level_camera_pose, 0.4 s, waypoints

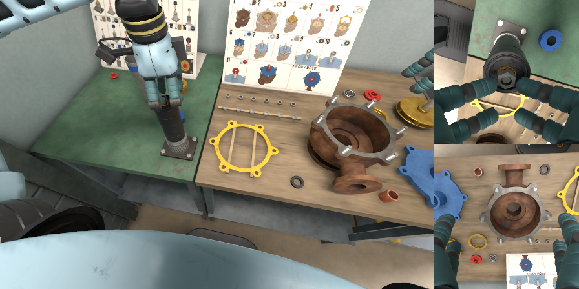R 365 169 211, 0 100 0, -98 0 21, 112, tips 19 -66 131, 19 66 131, -19 66 131, -19 -66 131. L -96 271 284, 5 100 0, -12 1 99, 17, tips 19 16 109, 19 -17 109, -19 -16 109, -19 16 109. Base. Camera 1289, 0 85 53, 100 0 0
R591542303500600500402500521112t500500500i500500500m500500500r500500500 L476568321505600500488501599017t500500500i500500500m500500500r500500500 B500500500

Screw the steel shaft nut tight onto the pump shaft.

L473568325500600500406500535017
